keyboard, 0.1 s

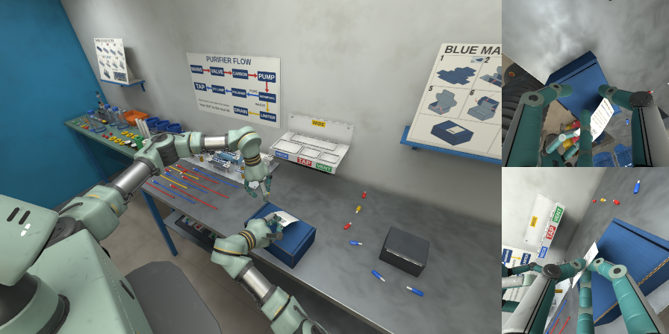R 44 624 518, 63 34 70, -23 94 -25, 0, tips 0 -7 147, 5 5 146, -7 5 146. L -2 611 645, 17 98 -7, 66 -6 75, 46, tips 0 31 146, 27 -15 146, -27 -15 146. Base. Camera 784, -5 59 80, 100 8 0

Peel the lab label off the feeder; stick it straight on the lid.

R> f4 L> f2
